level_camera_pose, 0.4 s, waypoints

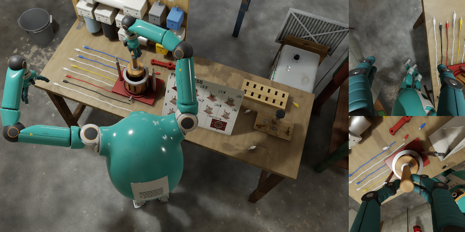R -180 1445 1070, 1 100 -1, 64 -1 -77, 17, tips 0 -19 145, 12 15 147, -12 15 146. L -658 1456 846, 0 100 1, 61 -1 79, 126, tips 0 75 145, 12 -74 147, -12 -74 147. Base. Camera 1771, 2 90 44, 100 -3 0
R455861518501600499564499423017t500500500i500500500m500500500 L336864462500600501561499579126t500500500i500500500m500500500 B500500500

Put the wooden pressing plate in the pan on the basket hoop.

R454886516502600498564497423002t500527487i500476489m500478490
